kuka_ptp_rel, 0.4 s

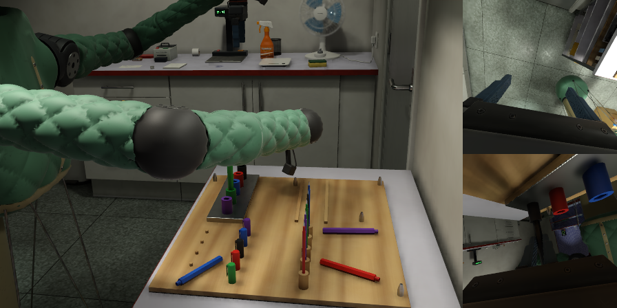R joints 88 18 -102 90 -28 74 84, 629 175 101, -77 44 -47, -49 -87 0, 13. L joints -13 85 40 109 94 -117 17, 538 692 320, 0 0 -100, 0 -100 0, 110. Torso joints 607. Base. Camera 842 -1095 555, -18 92 -34, 98 18 -4

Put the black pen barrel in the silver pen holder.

R: PTP_REL {A1 -0.54, A2 -0.10, A3 -0.24, A4 -0.25, A5 -0.37, A6 -0.15, A7 -0.39}
R: GRIP(0.0)
